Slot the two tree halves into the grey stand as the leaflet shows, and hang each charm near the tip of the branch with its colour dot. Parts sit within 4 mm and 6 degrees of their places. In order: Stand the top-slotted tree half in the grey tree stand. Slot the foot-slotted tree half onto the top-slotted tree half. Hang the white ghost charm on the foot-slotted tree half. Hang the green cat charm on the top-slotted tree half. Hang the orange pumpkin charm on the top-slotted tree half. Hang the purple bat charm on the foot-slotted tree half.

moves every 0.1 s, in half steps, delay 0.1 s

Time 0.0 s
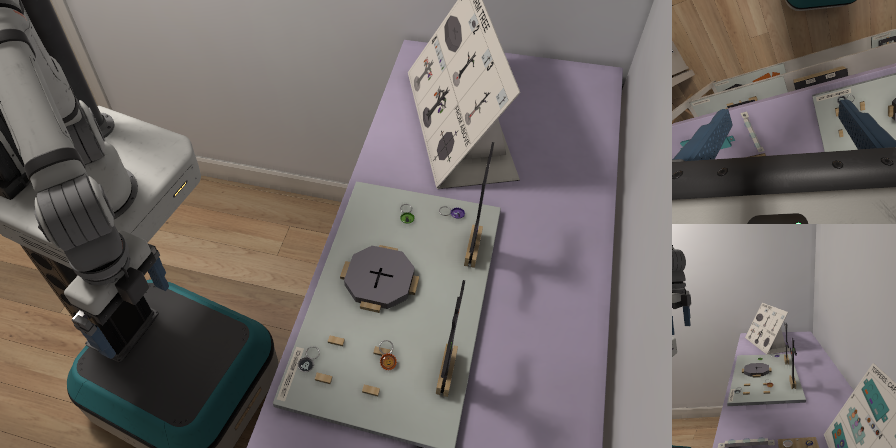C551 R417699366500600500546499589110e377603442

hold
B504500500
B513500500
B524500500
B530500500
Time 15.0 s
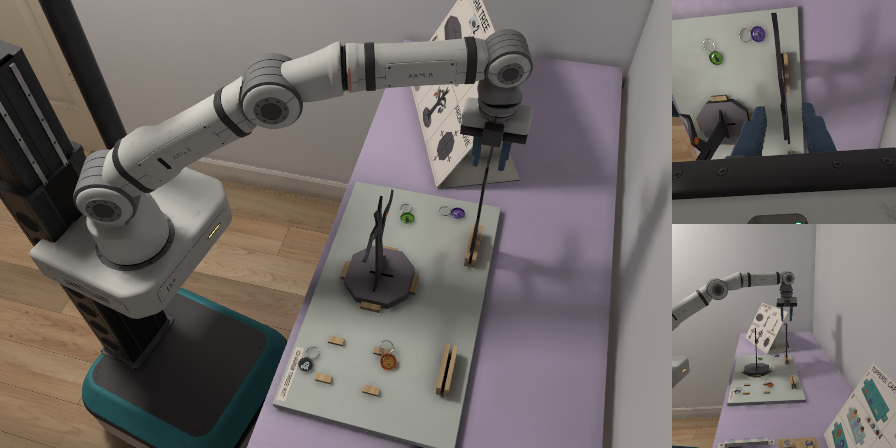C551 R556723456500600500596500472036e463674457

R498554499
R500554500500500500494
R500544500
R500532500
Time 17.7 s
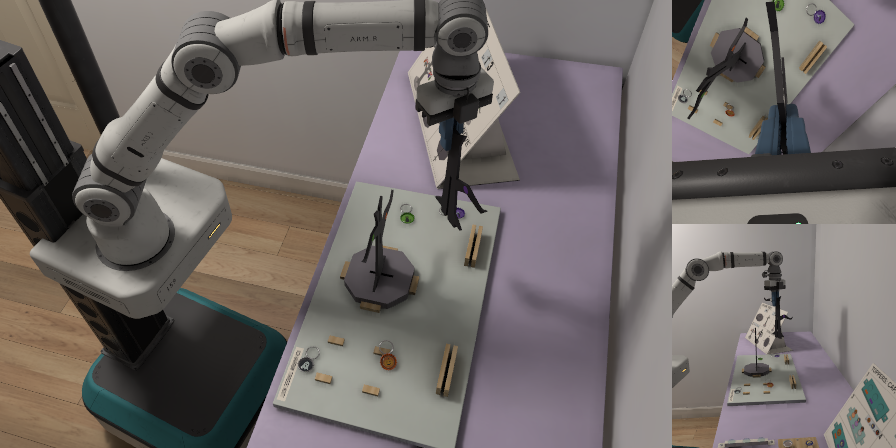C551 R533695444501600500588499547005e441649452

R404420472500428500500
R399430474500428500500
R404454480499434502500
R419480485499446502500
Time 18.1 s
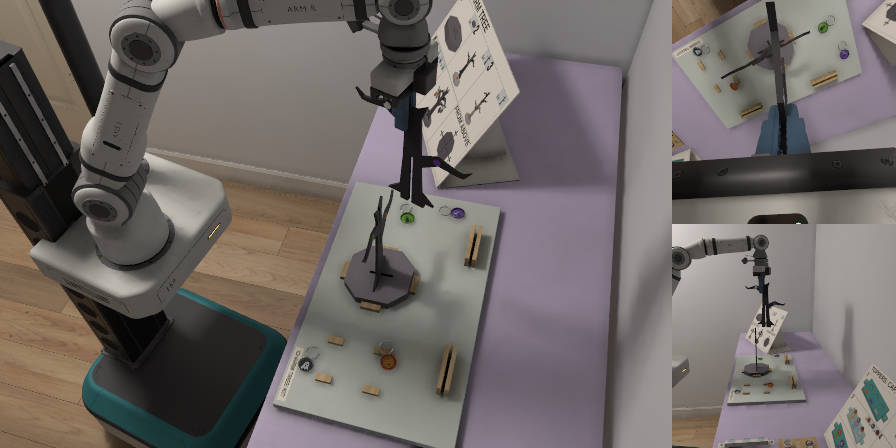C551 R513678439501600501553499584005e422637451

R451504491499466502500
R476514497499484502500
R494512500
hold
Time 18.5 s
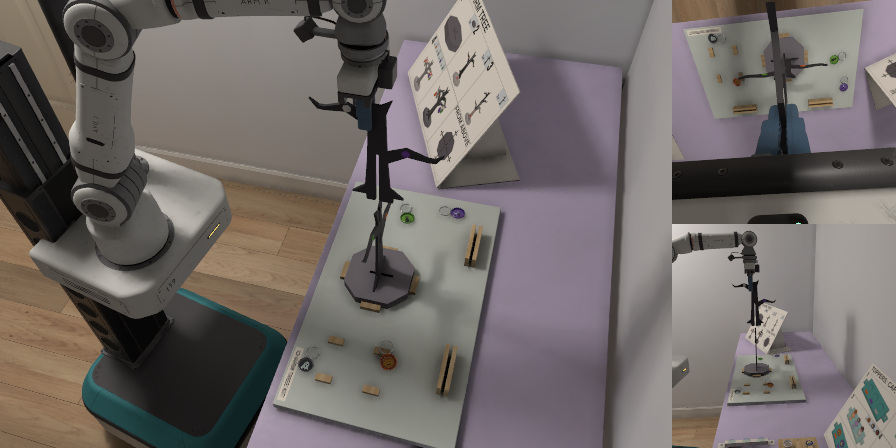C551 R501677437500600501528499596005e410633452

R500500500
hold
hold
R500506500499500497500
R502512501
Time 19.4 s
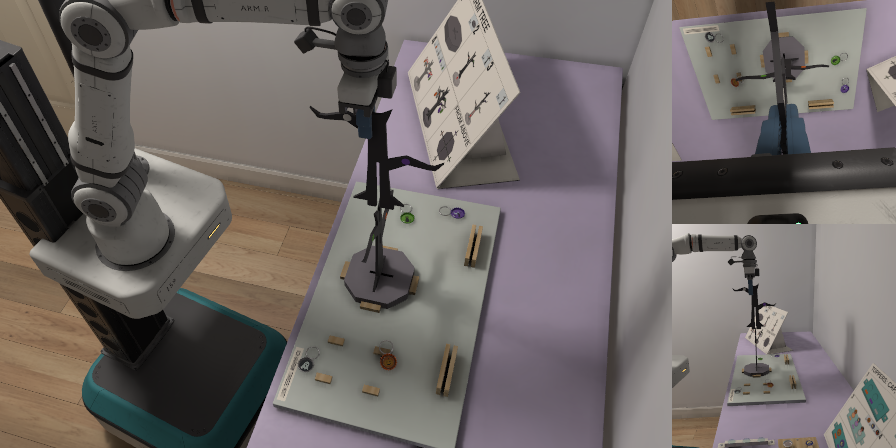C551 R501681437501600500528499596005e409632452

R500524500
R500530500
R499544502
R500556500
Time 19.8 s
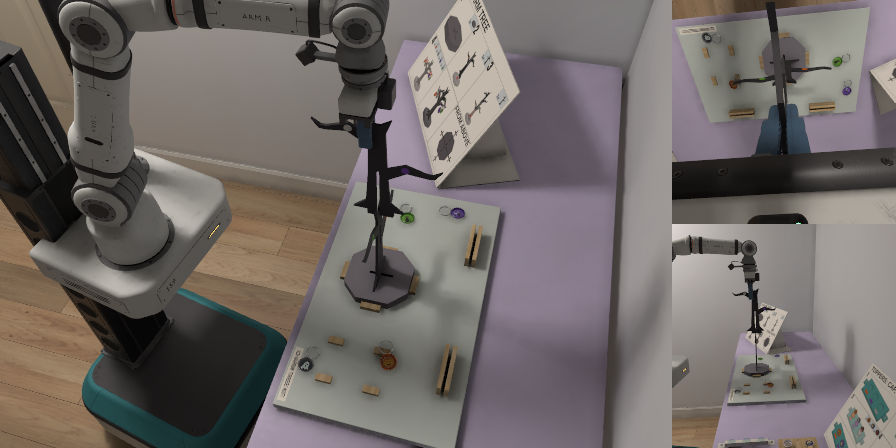C551 R501687437501600500528499596005e408632452

R500564500
R498566499
R497560501
R498550499
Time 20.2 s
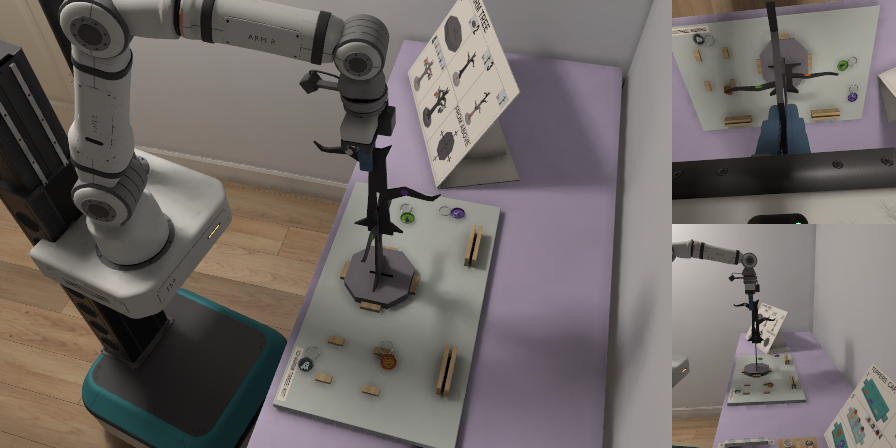C551 R501701437501600500528499596005e409632452

R500538500
R500528500
R500522500
R500524500
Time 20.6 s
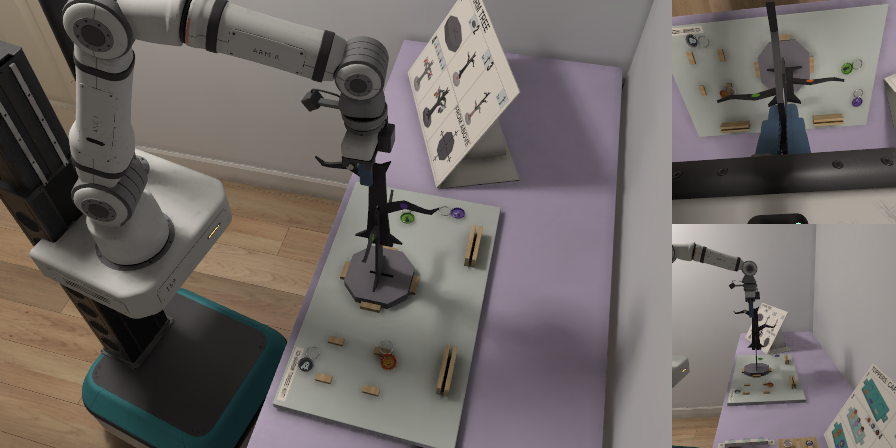C551 R501709437501600500528499596005e410633452

R500530500
R500536500
R500544500
R500554500
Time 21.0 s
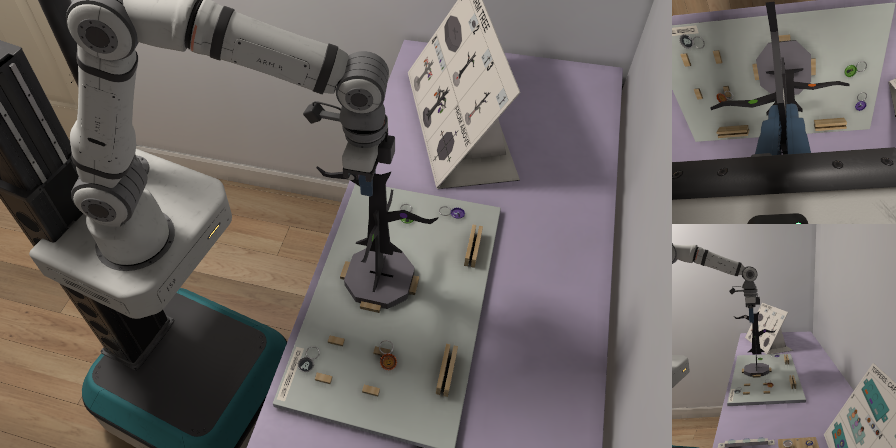C551 R501716437501600500528499596005e411633452

R498556499
R498552499
R498540499
R500530500
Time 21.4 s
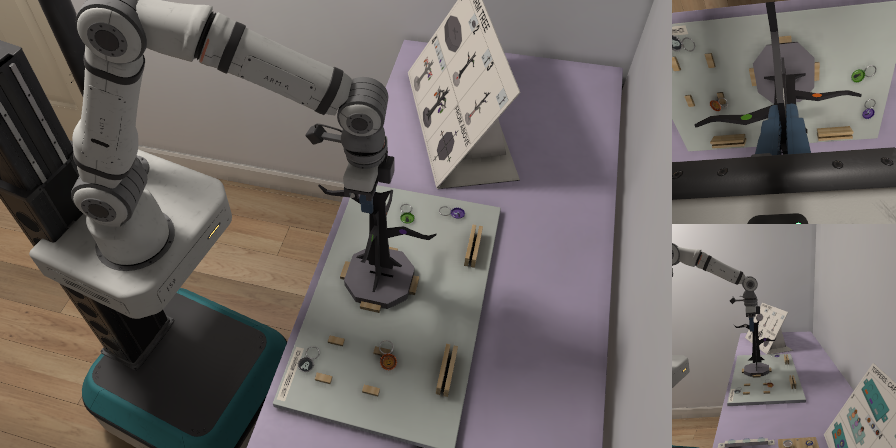C551 R501727437501600500528499596005e414634451

R500516500
R500508500
hold
hold
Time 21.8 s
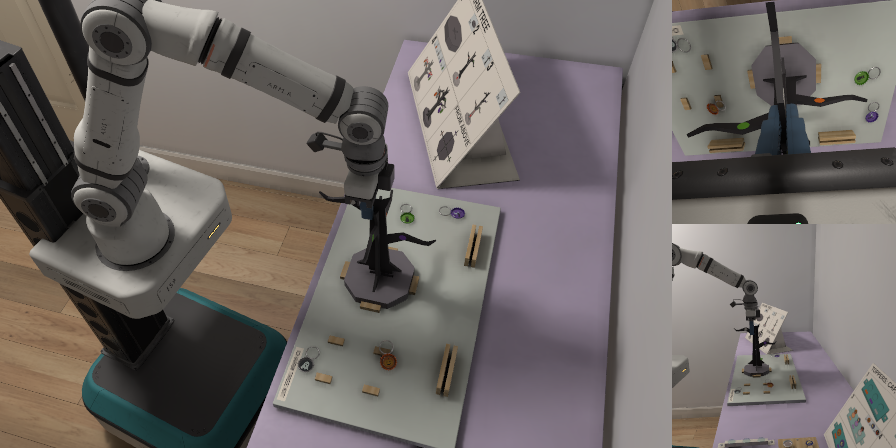C551 R501731437501600500528499596005e416635451

hold
R499502502
R499506502
R500508500
R500510500
R500510500
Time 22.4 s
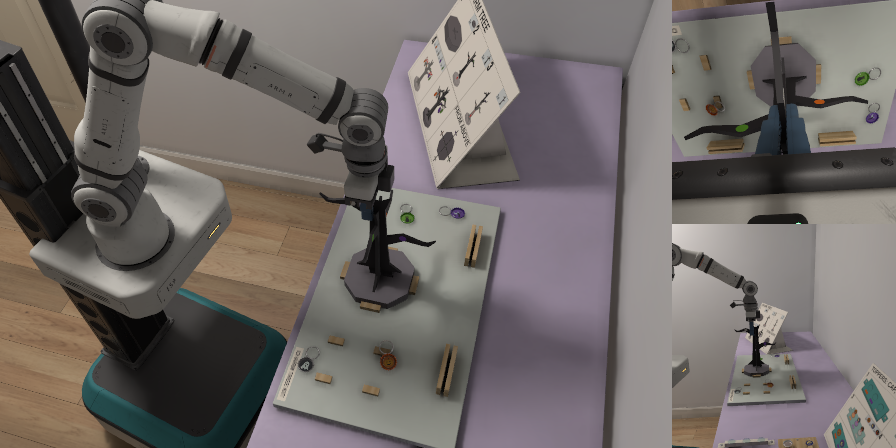C551 R501732437501600500528499596005e416635451

R500510500
R500508500
R500510500
R500510500
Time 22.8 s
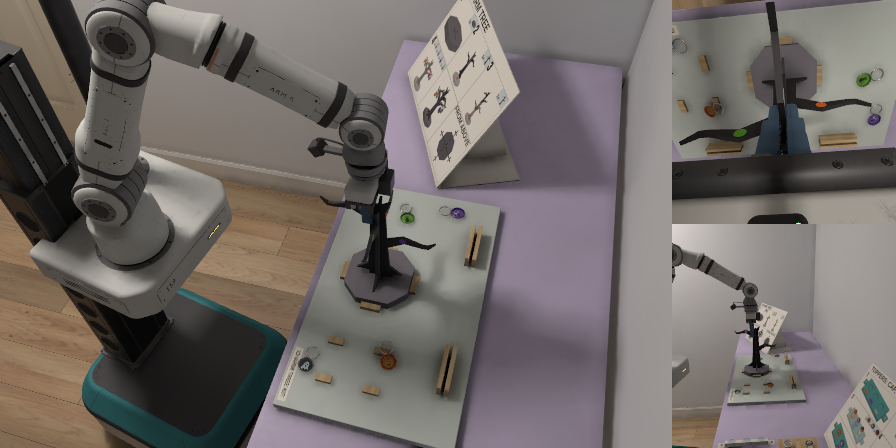C551 R501734437501600500529499596005e417635451

R500510500
R500508500
R500510500
R500508500
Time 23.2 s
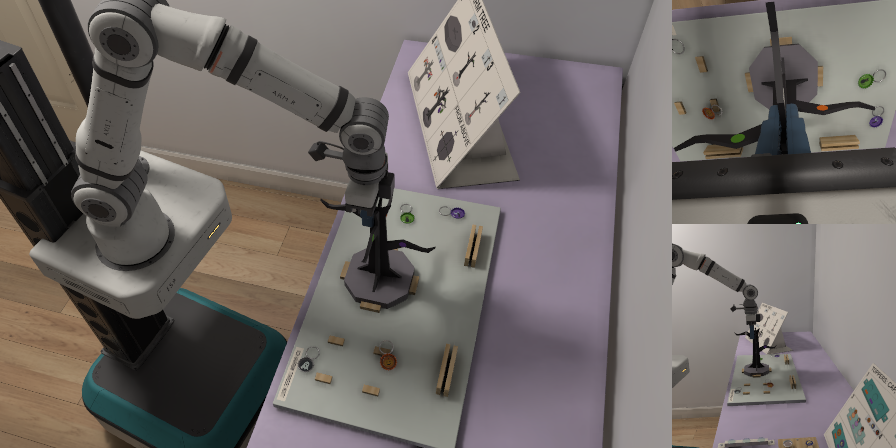C551 R501736437501600500529499596005e418636451

hold
hold
R500500500
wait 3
R500502500500500500510
R500504500
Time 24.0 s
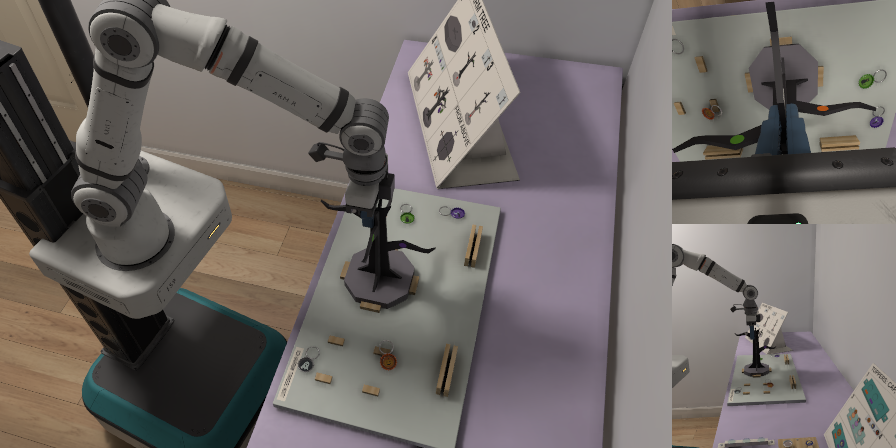C551 R501737437501600500529499596005e418636451

hold
R500504500
hold
hold
R500494500
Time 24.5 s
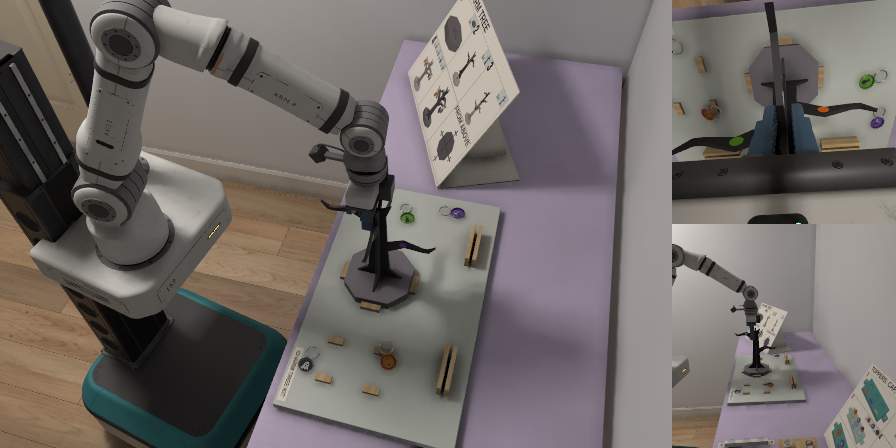C551 R501737437501600500529499596015e419636451

R500484500
R500464500
R500436500
R490426491495492503500
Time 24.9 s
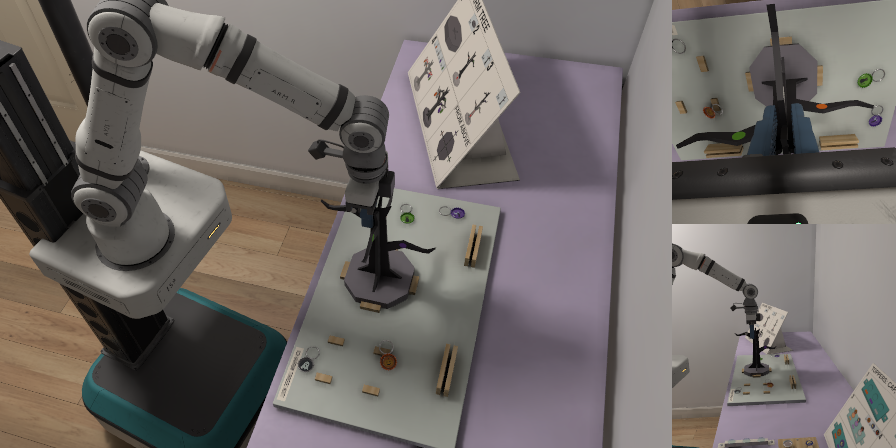C551 R501734437501600500529499596015e417635451

R464448468484474510500
R442486444475454519531
R427530433471442526500
R422558429469436530500
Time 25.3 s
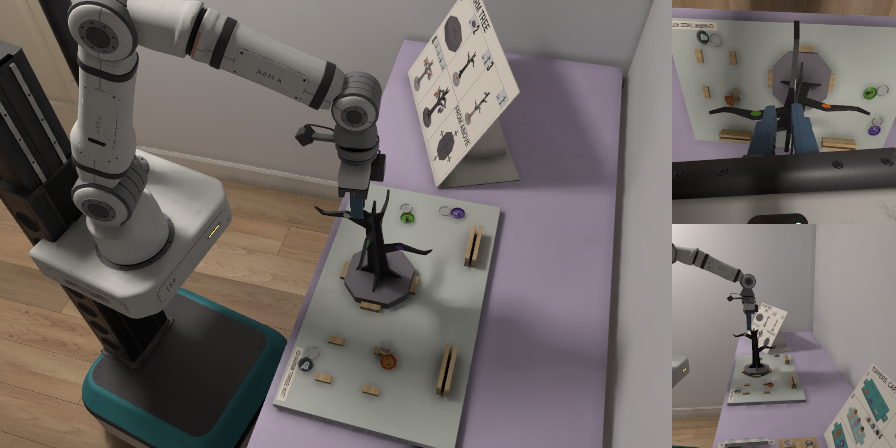C551 R494724431495599490510510599015e411633452

R419572430469434530500
R422572435471432531500
R427576439474432529500
R439576443475430526500
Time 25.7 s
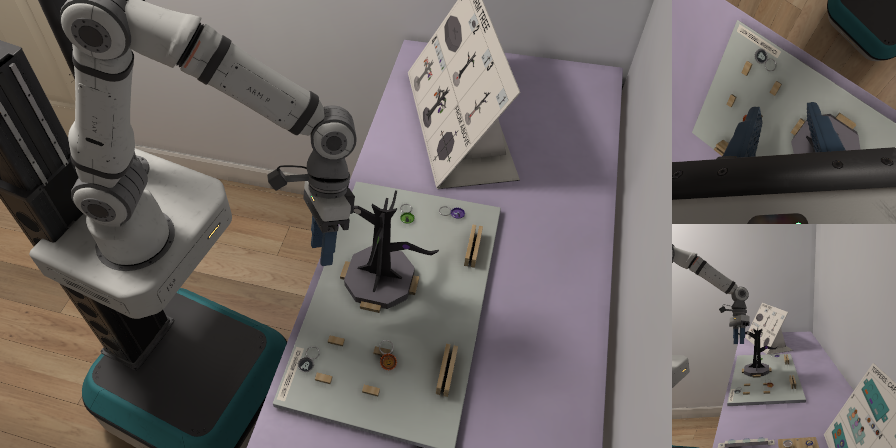C551 R477737416485592465460527588046e409632452

R454574447476428522500
R471564453476428522500
R486552458479428525500
R496540461480430529500
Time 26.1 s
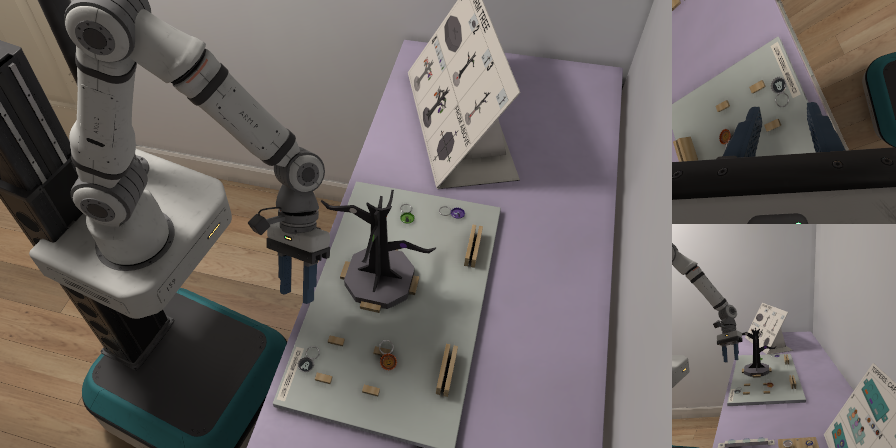C551 R467752405493582443418528551046e412633451

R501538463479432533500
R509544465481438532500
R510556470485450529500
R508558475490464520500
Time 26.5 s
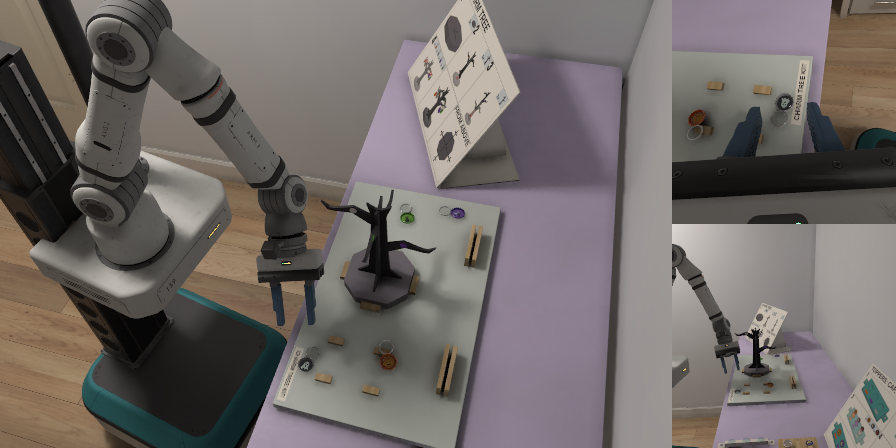C551 R467761396506573432400510502046e419637447

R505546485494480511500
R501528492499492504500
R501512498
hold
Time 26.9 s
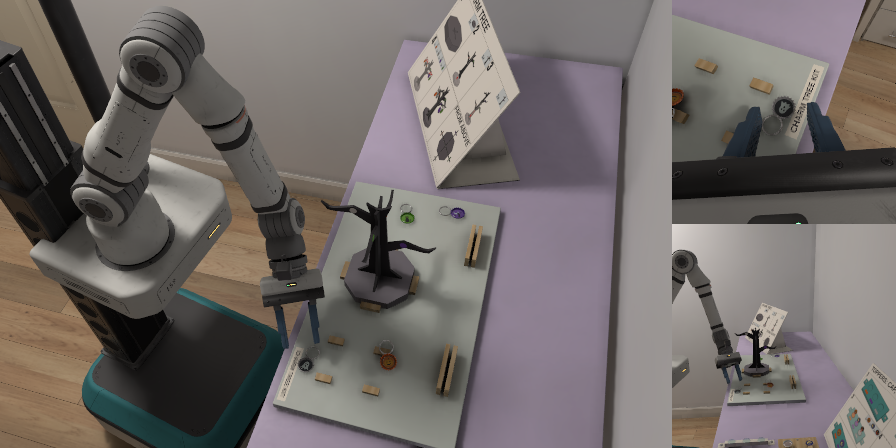C551 R468771392510570430401499484046e429642443

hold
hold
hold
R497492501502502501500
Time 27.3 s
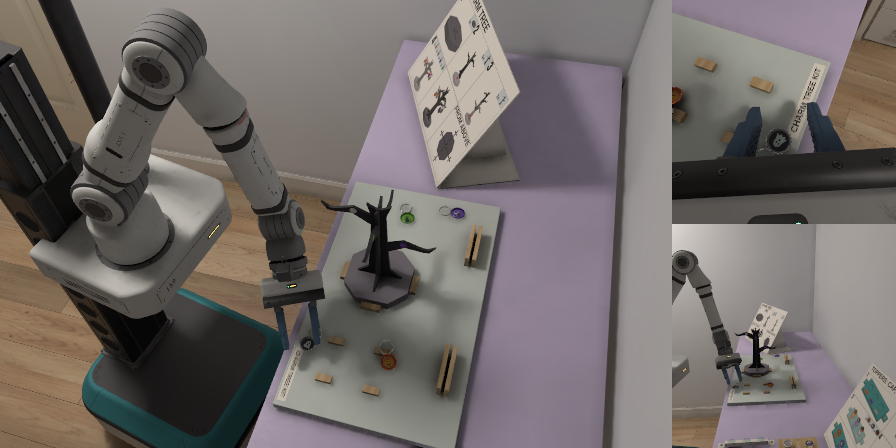C551 R468771392511570430401499484046e430643443

R496484505504502501500
R494480513511506504500
R495486523521508507500
R502494532527508507500
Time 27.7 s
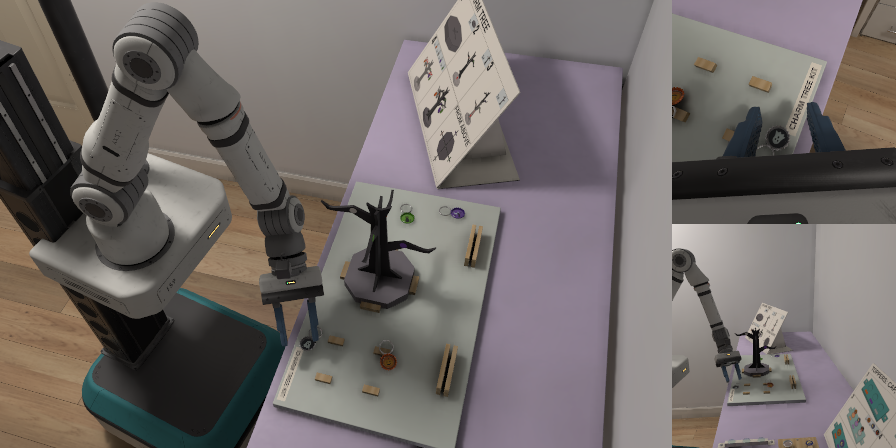C551 R468769394508573433401498486046e426640444

R509500537528506503500
R512510529523504499500
R510516516515502499500
hold
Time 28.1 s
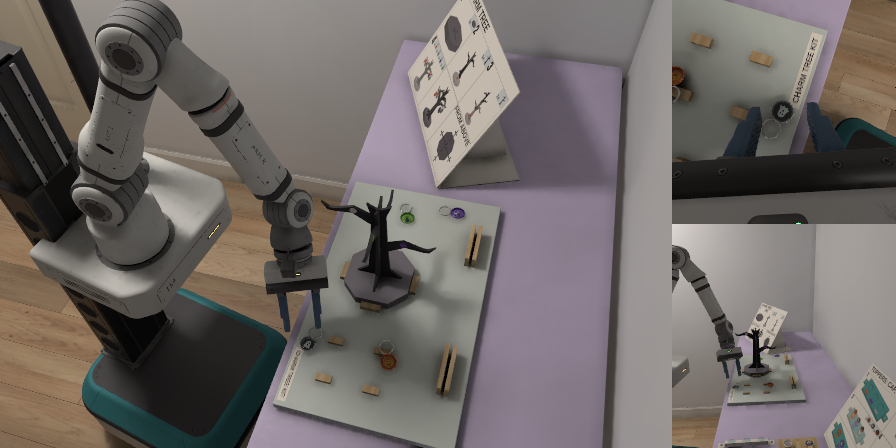C551 R469769400504585447400499490046e422638445

R502504501
hold
hold
R499506496
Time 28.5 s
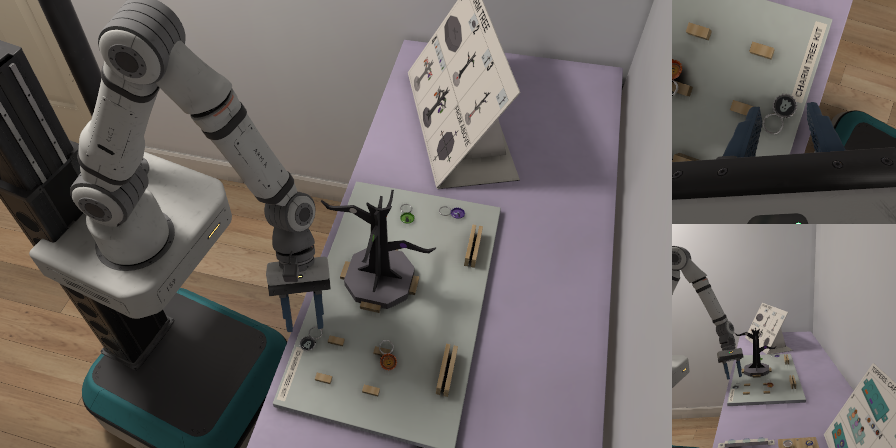C551 R470770401504586450400499491046e423639444

R498516493
R500526487
R503532484
R502532486501500498500
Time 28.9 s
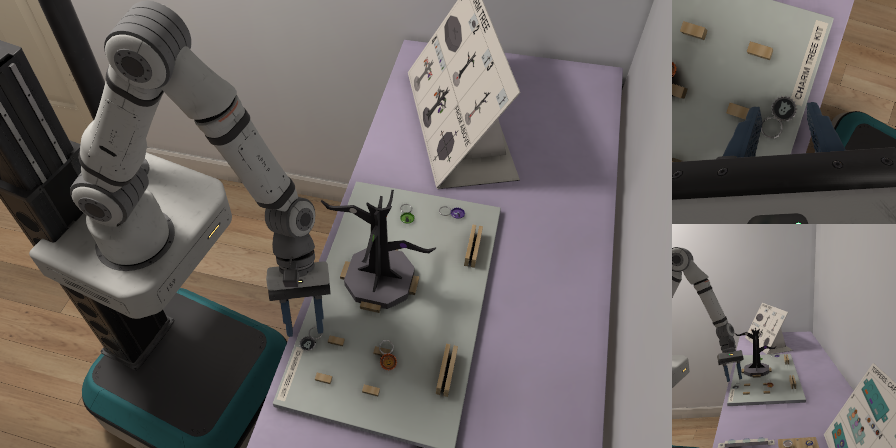C551 R470774400504586450400499491046e425640443

R502528488501500498495
R499520491
R499512496
R500506500
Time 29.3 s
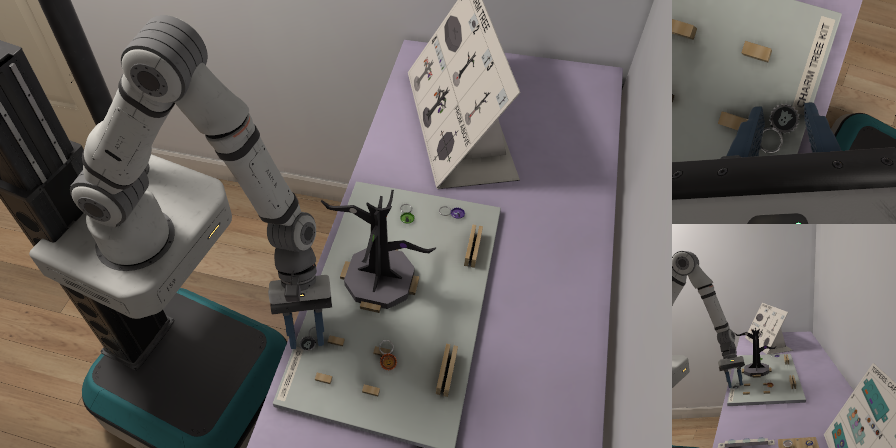C551 R470780397505586450400500491041e430644439

hold
hold
R500500500500500500481
hold
hold
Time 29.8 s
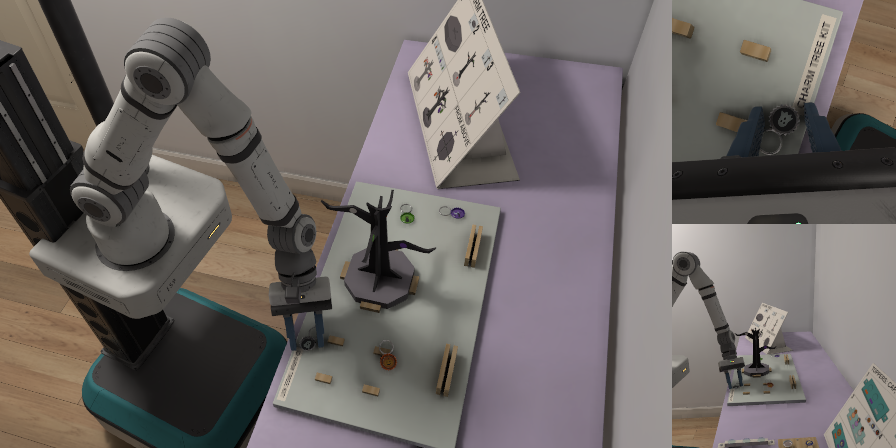C551 R470780397505586450400500491041e431644439

hold
hold
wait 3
R500492500500500500490
R500484500
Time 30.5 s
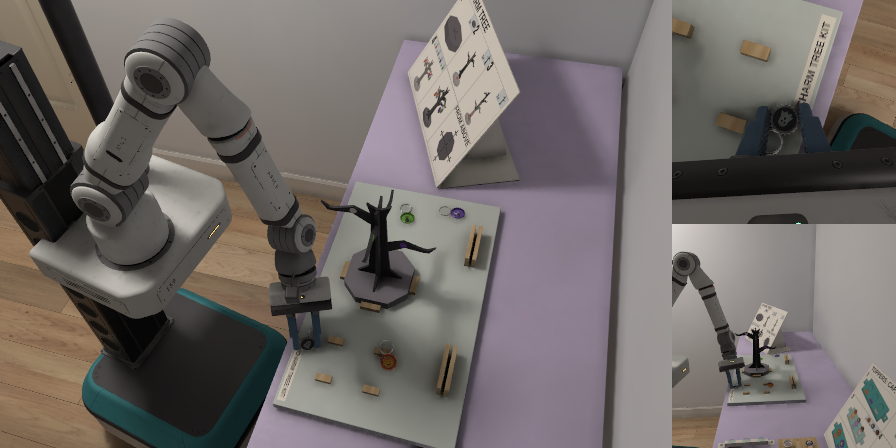C551 R470780397505586450400500491030e431644439

hold
R500496500
hold
hold
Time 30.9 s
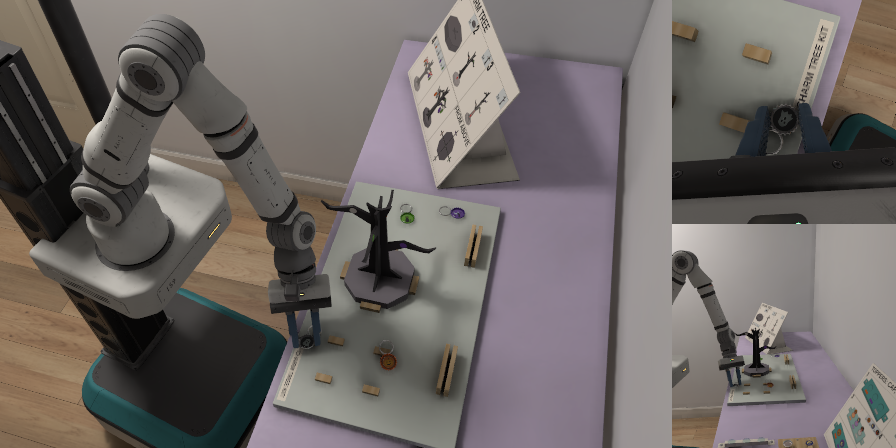C551 R470778397505586450400500491030e429643440

hold
hold
B496500500
B486500500
B473500500
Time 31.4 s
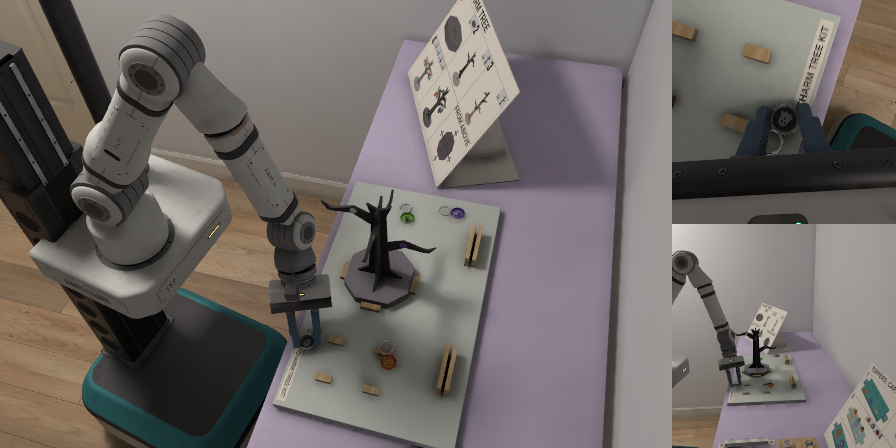C551 R470779397504586450400500491030e429643440

B465500500
B466500500
B474500500
hold
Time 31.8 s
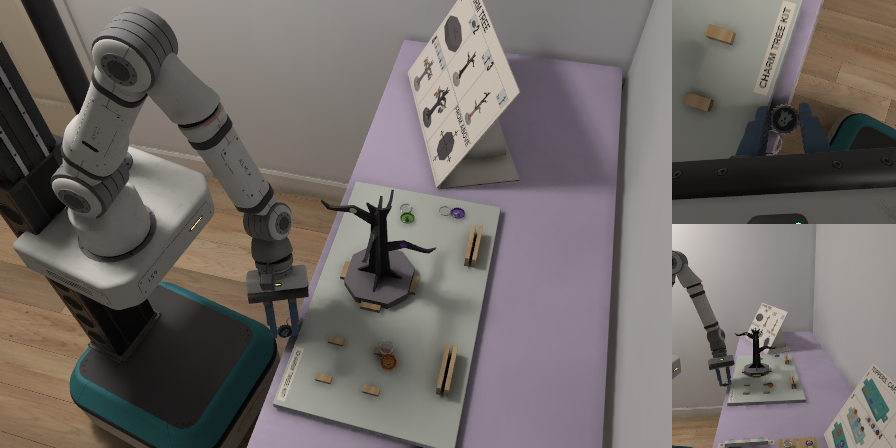C551 R458778403505586450400500491030e417643446

hold
hold
hold
hold
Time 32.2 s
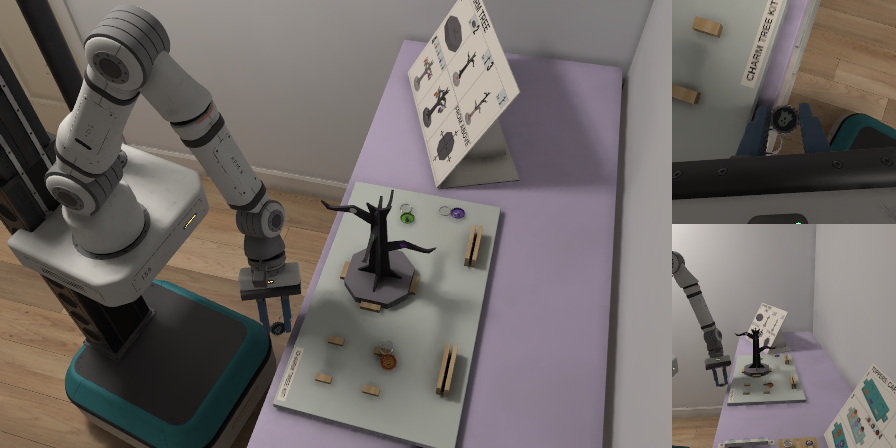C551 R455779404505586450400500491030e415643447

hold
R505492506499504496500
R509482511500510487500
R515468524499520477500
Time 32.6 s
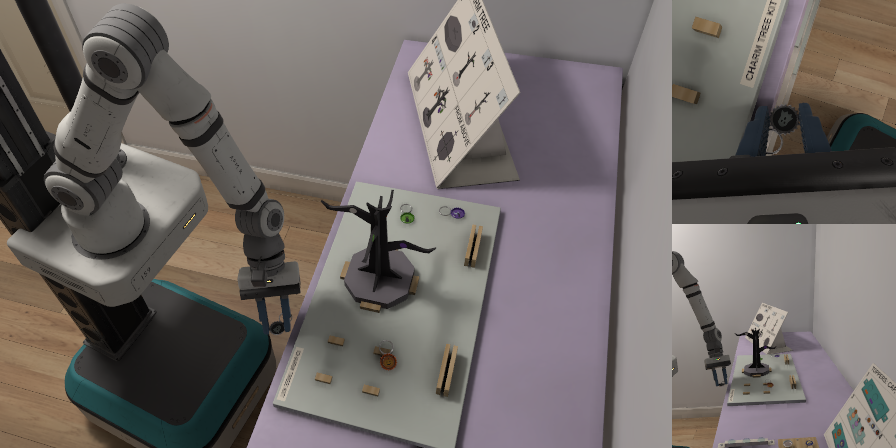C551 R456778405505586450400501492030e414643448

R523454534498530466500
R528440545499538456500
R528432551502542448500
R527430555506542443500
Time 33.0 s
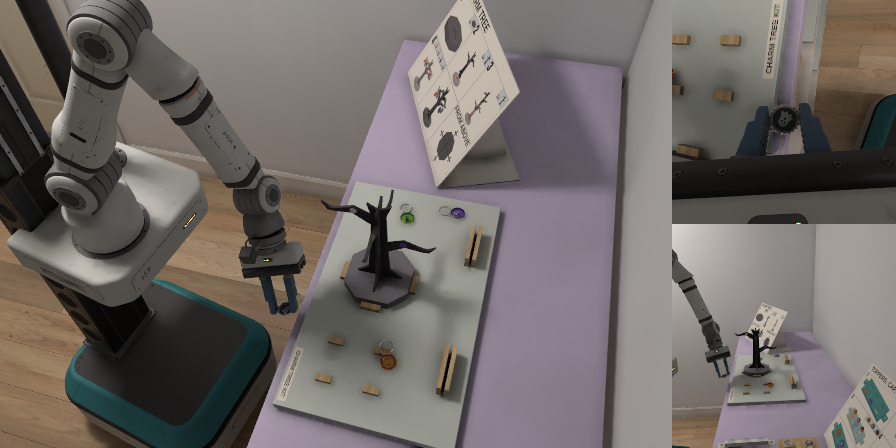C551 R460769412515583446404525512030e407638454

R525432558510542442500
R524434558514540442500
R520434557519540441500
R516436555523538440500
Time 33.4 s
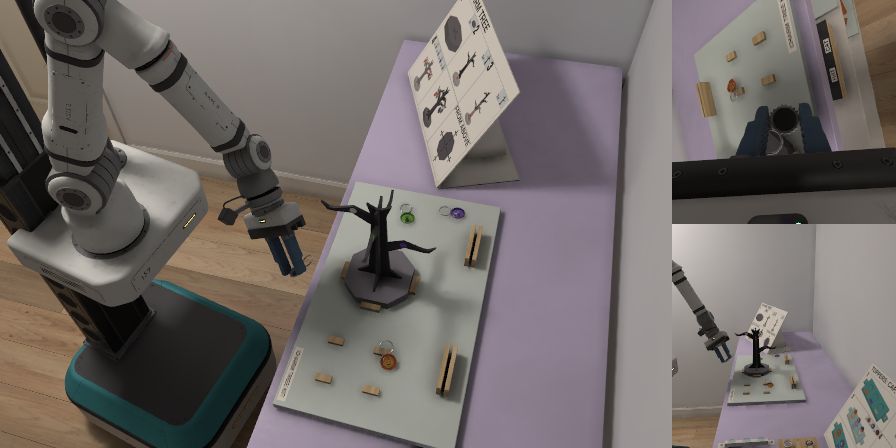C551 R466754424532576443430560540030e394632462

R516438555527536441500
R514444555531534443500
R513448552532530445500
R513458544530526451500
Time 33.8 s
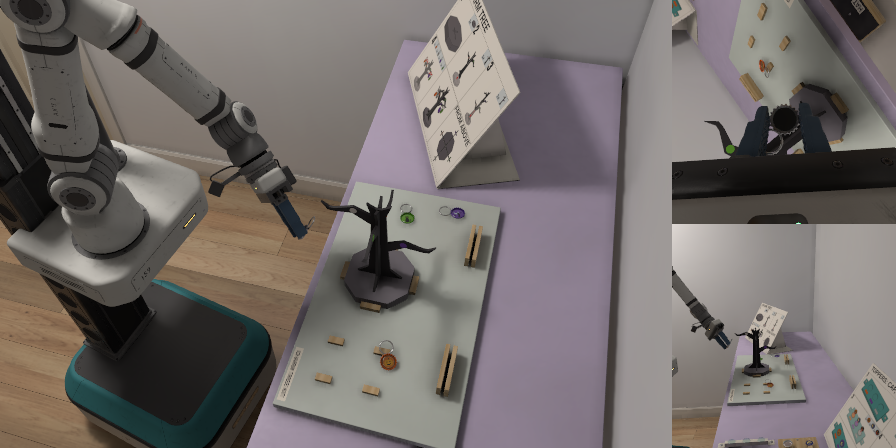C551 R470740436549568445475571565030e381629466

R514470536527520460500
R516486522519512474500
R516498509511506487500
hold
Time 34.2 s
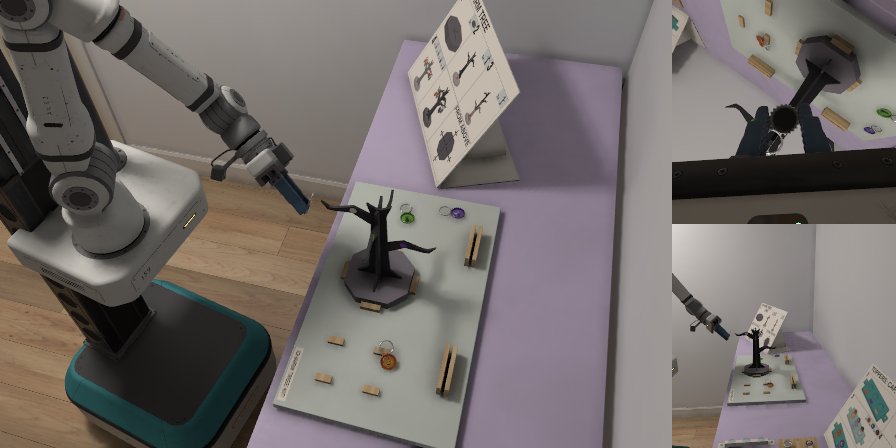C551 R473734443560561448506561579030e376628466

hold
hold
R500500500
hold
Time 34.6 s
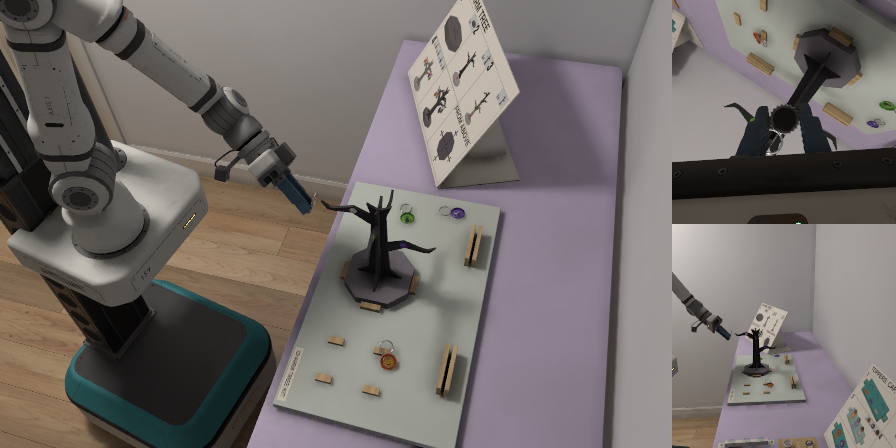C551 R474734444561560449508560580030e377628466

R505502497501500498500
R512504495499500496500
R519510493499500496500
R521514492499500496500
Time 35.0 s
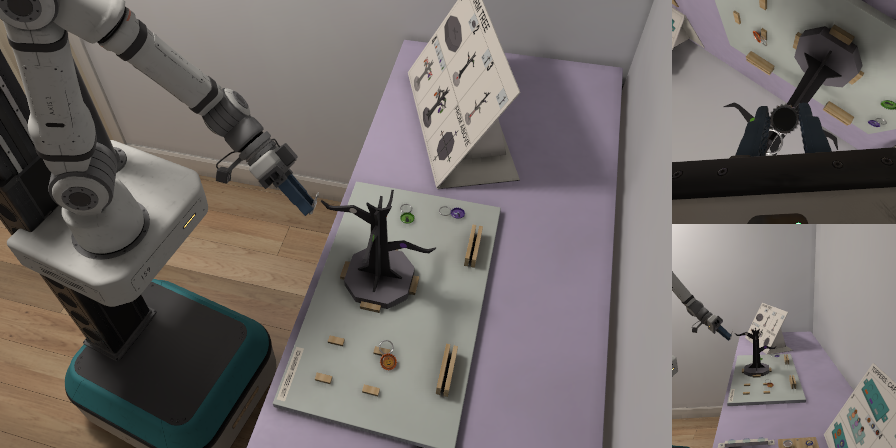C551 R475734443562560449509560580030e379629466

R521516494
R520516496
R516514497
R509510497
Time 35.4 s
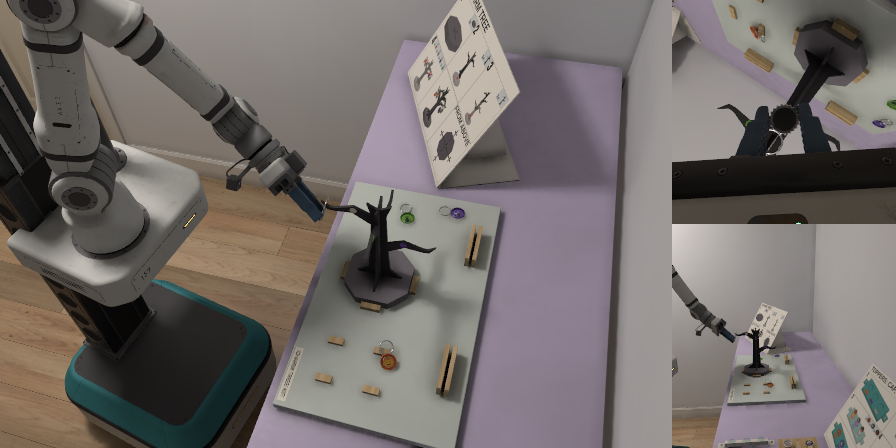C551 R480738442563558448510560579030e386630467

R504506499
R502504501
R500504500
R500504500
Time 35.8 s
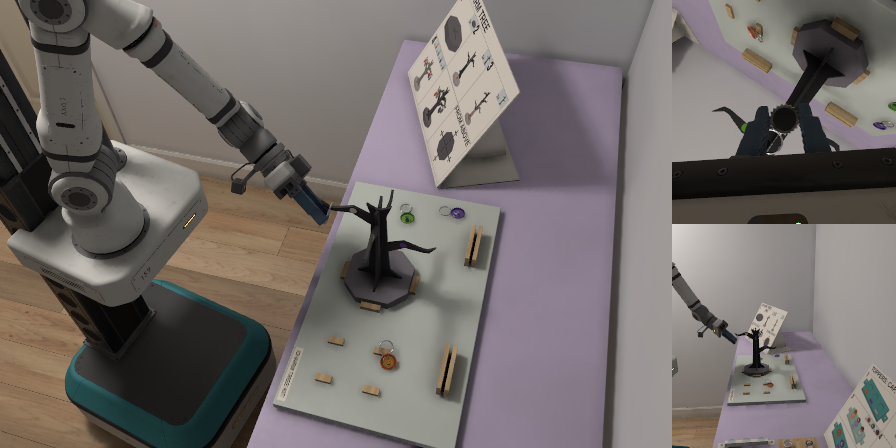C551 R481740441563558449510560579030e388631467

R500504500
hold
hold
hold
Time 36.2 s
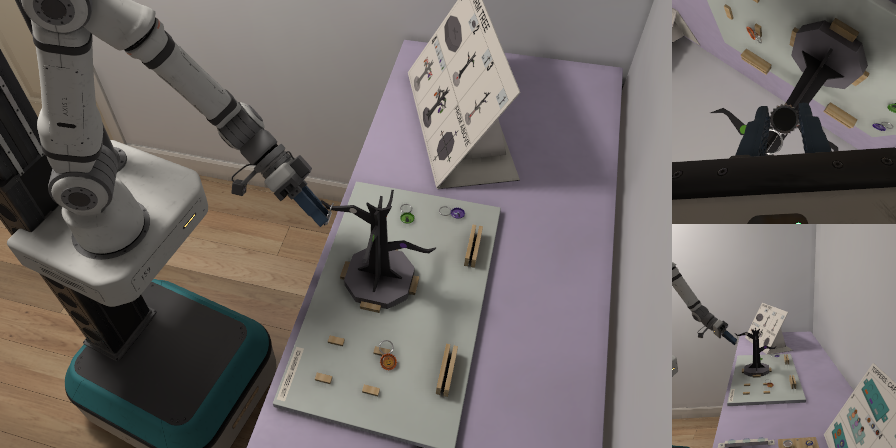C551 R481740441563558449510560579030e389631467

R500500500500500500516
hold
hold
hold
hold
